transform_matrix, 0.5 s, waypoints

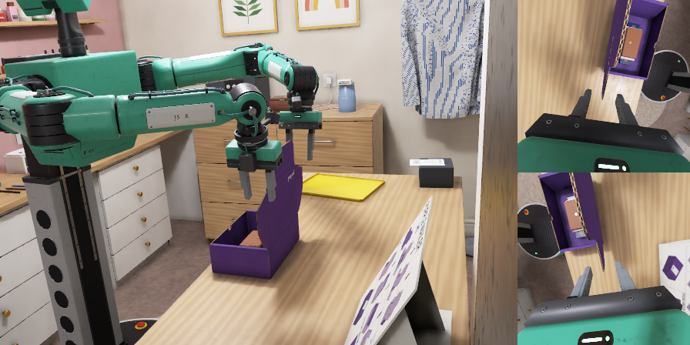R 713 -171 232, -5 18 -98, 99 11 -3, 45. L 673 145 232, 1 -20 -98, -99 -11 1, 46. Base. Camera 1219 -1079 586, -47 84 -28, 88 46 -8
right matrix: -0.103 0.994 -0.046 0.713 0.977 0.110 0.183 -0.171 0.187 -0.026 -0.982 0.232; gripper: 0.045
left matrix: 0.113 -0.994 0.009 0.673 -0.974 -0.113 -0.195 0.145 0.195 0.014 -0.981 0.232; gripper: 0.046
base: 0.000 0.000 0.000

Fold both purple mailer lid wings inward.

right matrix: -0.103 0.993 -0.049 0.709 0.977 0.110 0.182 -0.164 0.187 -0.029 -0.982 0.190; gripper: 0.000
left matrix: 0.114 -0.993 0.007 0.673 -0.974 -0.113 -0.196 0.138 0.196 0.015 -0.980 0.192; gripper: 0.000
